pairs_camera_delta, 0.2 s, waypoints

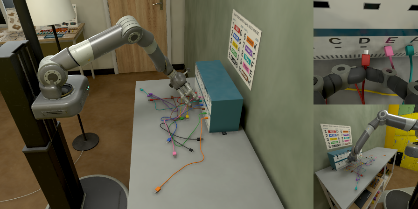R 227 -66 1562, 71 64 30, -8 49 -87, 0, tips 0 -12 159, 30 99 174, 0 8 162, -30 99 174. Base. Camera 893, -5 -83 -55

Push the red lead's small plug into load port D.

position x=+5 y=+2 z=+0 rotation rx=+0.1 ry=+0.0 rz=-0.1 grip=+1 thumb thumb_x=+0 thumb_y=+4 thumb_z=-2 index index_x=+0 index_y=+9 index_z=-5 middle middle_x=+0 middle_y=-6 middle_z=-4 ring ring_x=+0 ring_y=+9 ring_z=-5 | base forward=+0 left=+0 turn_left=+0.0
